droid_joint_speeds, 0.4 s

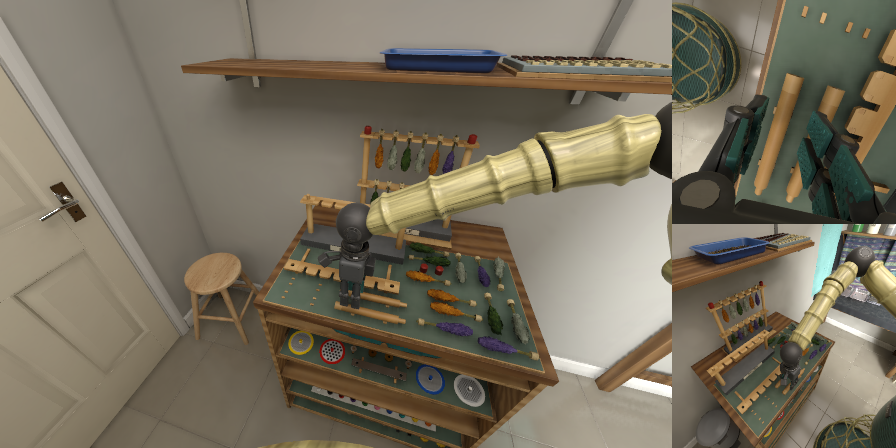R joints 118 17 59 117 107 60 1, 574 71 87, -1 0 -100, 100 -6 -1, 42. Torso joints 644. Camera 135 18 646, 78 17 -60, 21 -98 0

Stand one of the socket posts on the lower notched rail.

[-0.07, -0.04, -0.07, -0.01, -0.10, -0.07, 0.05, 0.63, 0.000]
